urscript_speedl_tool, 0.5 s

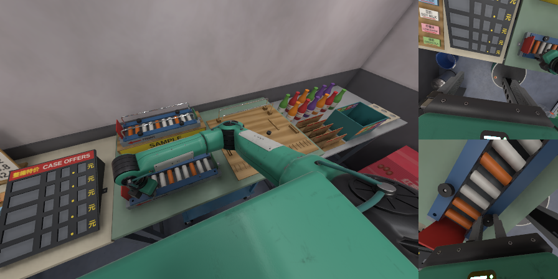R -241 580 199, 0 100 1, 94 1 -33, 23. L -492 303 45, 0 100 0, 93 0 38, 110. Base. Head -22 50. Camera 1476, 0 77 64, 100 0 0

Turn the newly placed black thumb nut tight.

speedl(in_tool([0.000, 0.000, 0.000, -0.01, 0.00, 0.04]), a=5) # right
rq_move(166) # right
speedl(in_tool([0.000, 0.000, 0.000, 0.00, 0.00, 0.00]), a=5) # left
rq_move(0) # left
set_base([0.000, 0.000, 0.000])
set_head([0.00, 0.00])
